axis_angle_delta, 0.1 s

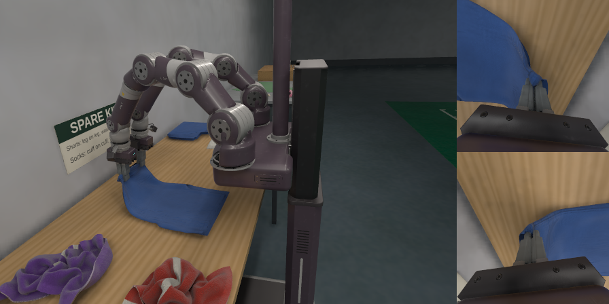R 534 -73 907, 12 3 -99, -99 1 -12, 4. L 532 56 905, 12 -3 -99, 99 1 12, 7. Base. Camera -124 928 1401, 24 -89 -38, -97 -24 -5

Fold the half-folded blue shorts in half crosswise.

right position: -1.6 0.1 1.7; rotation: 0.10 -0.99 0.03 1.3; gripper: 0.0
left position: -1.6 0.0 1.6; rotation: -0.34 -0.92 -0.18 1.4; gripper: 0.7
